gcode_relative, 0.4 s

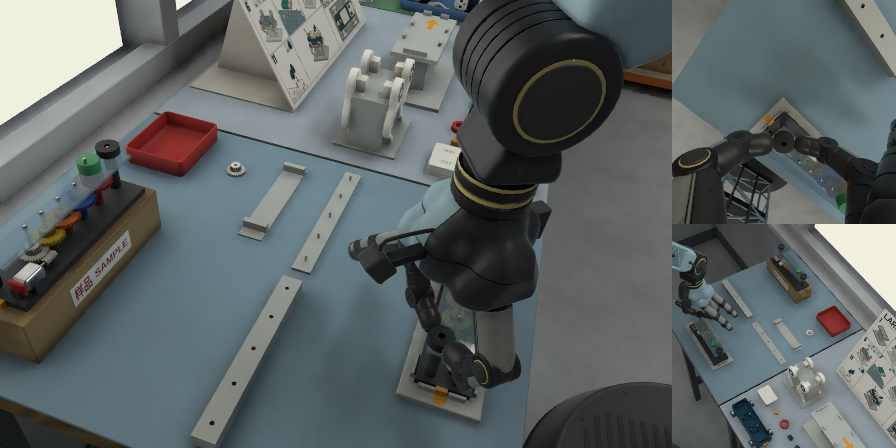R 554 231 67, 0 0 -100, 62 -79 0, 22, tips 0 -24 159, 30 125 157, 0 22 161, -30 125 157. Camera 595 589 502, 15 -74 -66, -96 -26 8

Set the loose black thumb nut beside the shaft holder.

G91 G1 X0.0 Y0.2 Z-0.2 A0.0 B0.2 C5.6 S5.4
M100 (thumb) 0.0 4.5 -2.7
M100 (index) 0.0 -8.0 6.4
M100 (middle) 0.0 -8.3 -4.6
M100 (ring) 0.0 -8.1 6.6
